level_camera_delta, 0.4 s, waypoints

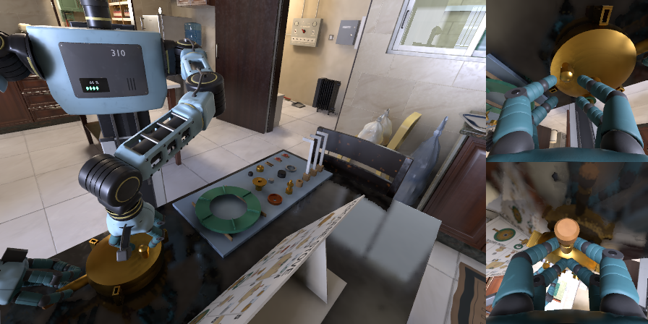R -350 484 281, 69 63 36, -66 34 67, 15, tips 19 -16 130, 19 15 130, -19 5 131, -19 -5 131. L -212 425 355, -7 95 30, -98 0 -22, 28, tips 19 22 131, 19 -22 131, -19 -22 131, -19 22 131. Base. Camera 1302, 3 51 86, 100 -5 0

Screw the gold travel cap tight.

R500500500500500500485t501514494i499479490m500478488r500522488 L489500490500383500501i500499500m500500500r500500500 B500500500
